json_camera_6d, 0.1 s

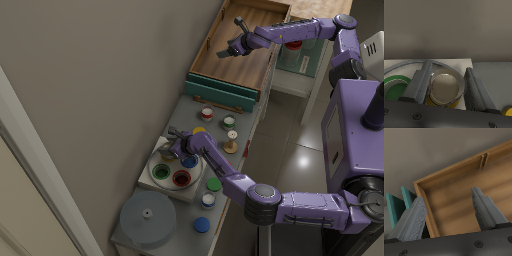R 135 -320 1706, -59 5 81, 58 -66 46, 70. L -95 64 1552, -64 4 76, 53 -69 48, 49. Camera 1395, -1 -58 -82
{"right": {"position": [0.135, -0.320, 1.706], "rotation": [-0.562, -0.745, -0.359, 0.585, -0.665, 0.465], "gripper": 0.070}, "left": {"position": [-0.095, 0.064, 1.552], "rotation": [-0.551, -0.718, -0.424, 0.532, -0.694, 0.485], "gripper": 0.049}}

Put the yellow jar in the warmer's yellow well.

{"right": {"position": [0.136, -0.320, 1.706], "rotation": [-0.561, -0.745, -0.360, 0.585, -0.665, 0.465], "gripper": 0.070}, "left": {"position": [-0.095, 0.068, 1.558], "rotation": [-0.551, -0.718, -0.425, 0.532, -0.694, 0.485], "gripper": 0.039}}
